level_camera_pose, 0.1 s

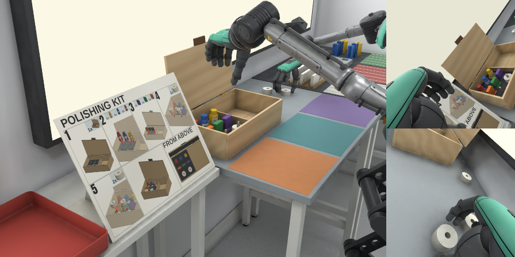R 391 617 1723, -8 98 -18, -91 -15 -38, 55, tips 15 12 124, 24 82 125, 6 82 125, -10 40 66, -22 39 60. L 86 298 967, -10 93 35, 26 36 -89, 51, tips 15 -14 125, 21 -80 125, 4 -80 125, -12 -81 122, -28 -83 110. Base. Camera 1439, 0 42 91, 100 0 0
R598654681492598482409485462055t500500500i500500500m500500500r500500500l500500500 L522575492490593535526536411051t500500500i500500500m500500500r500500500l500500500 B500500500

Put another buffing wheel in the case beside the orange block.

R598654681492598482409486462049t500504500i500496500m500497500 L522575492490593535526536411052
